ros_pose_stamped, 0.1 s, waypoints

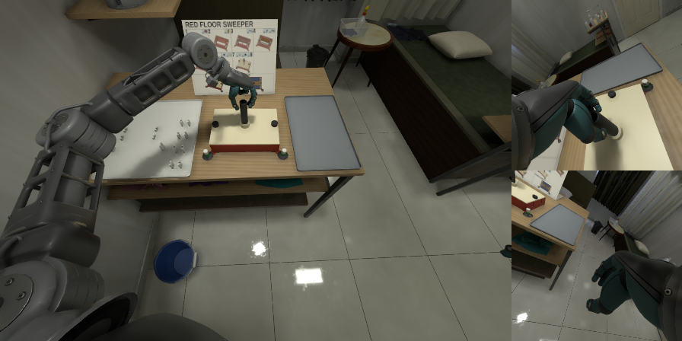R 451 -409 1076, 0 0 -100, 95 30 0, 36, tips 15 21 124, 24 72 126, 6 72 125, -10 41 66. L 643 322 1006, 0 1 -100, -78 62 1, 33, tips 15 -22 124, 24 -70 125, 6 -71 126, -10 -40 66. Base. Head 29 61. Camera 217 32 1443, 42 23 -88, 49 -87 0
right_pose: {position: {x: 0.4512, y: -0.4085, z: 1.0764}, orientation: {x: -0.591, y: -0.807, z: -0.002, w: 0.001}}
right_gripper: {position: 0.0359}
right_thumb: {thumb_x: 0.0151, thumb_y: 0.0215, thumb_z: 0.1241}
right_index: {index_x: 0.0240, index_y: 0.0724, index_z: 0.1257}
right_middle: {middle_x: 0.0059, middle_y: 0.0723, middle_z: 0.1253}
right_ring: {ring_x: -0.0099, ring_y: 0.0406, ring_z: 0.0656}
left_pose: {position: {x: 0.6434, y: 0.3219, z: 1.0056}, orientation: {x: -0.436, y: 0.900, z: 0.003, w: 0.000}}
left_gripper: {position: 0.0332}
left_thumb: {thumb_x: 0.0151, thumb_y: -0.0224, thumb_z: 0.1242}
left_index: {index_x: 0.0237, index_y: -0.0705, index_z: 0.1249}
left_middle: {middle_x: 0.0064, middle_y: -0.0708, middle_z: 0.1256}
left_ring: {ring_x: -0.0099, ring_y: -0.0405, ring_z: 0.0657}
base: {forward: 0.0000, left: 0.0000, turn_left: 0.000}
head: {pan: 0.509, tilt: 1.071}

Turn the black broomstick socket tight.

right_pose: {position: {x: 0.4509, y: -0.4082, z: 1.0762}, orientation: {x: -0.586, y: -0.811, z: -0.002, w: 0.000}}
right_gripper: {position: 0.0370}
right_thumb: {thumb_x: 0.0137, thumb_y: 0.0199, thumb_z: 0.1238}
right_index: {index_x: 0.0240, index_y: 0.0723, index_z: 0.1257}
right_middle: {middle_x: 0.0060, middle_y: 0.0728, middle_z: 0.1254}
right_ring: {ring_x: -0.0099, ring_y: 0.0405, ring_z: 0.0651}
left_pose: {position: {x: 0.6427, y: 0.3210, z: 1.0062}, orientation: {x: -0.609, y: 0.793, z: 0.000, w: -0.001}}
left_gripper: {position: 0.0331}
left_thumb: {thumb_x: 0.0145, thumb_y: -0.0224, thumb_z: 0.1242}
left_middle: {middle_x: 0.0064, middle_y: -0.0707, middle_z: 0.1257}
left_ring: {ring_x: -0.0099, ring_y: -0.0402, ring_z: 0.0642}
head: {pan: 0.505, tilt: 1.071}
